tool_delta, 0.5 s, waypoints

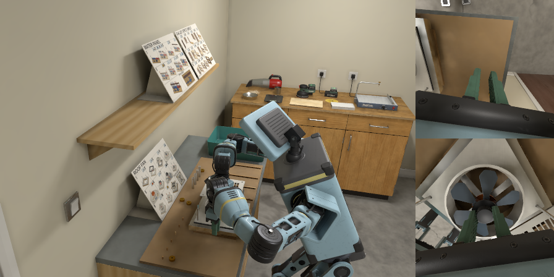R 83 1013 1475, 0 100 -1, -75 1 66, 28. L 48 959 1178, -1 100 -1, -41 -1 -91, 17. Base. Camera 1141, 1 42 91, 100 -2 0

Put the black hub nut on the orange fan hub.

R500500504500500500472
